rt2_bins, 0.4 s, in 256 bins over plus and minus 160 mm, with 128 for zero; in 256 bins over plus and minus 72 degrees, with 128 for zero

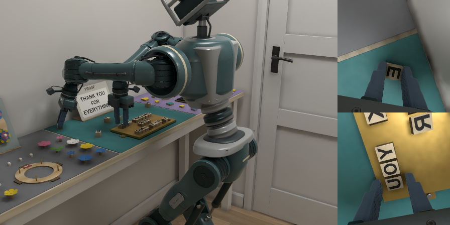R 367 87 39, 0 0 -100, -100 1 0, 36. L 601 228 26, 19 29 -94, 84 -55 0, 23. Base. Camera -713 1284 609, 54 -78 -31, -82 -57 0

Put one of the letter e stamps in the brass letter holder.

0 146 90 145 120 129 76 172 123 123 154 129 128 122 225 128 128 128
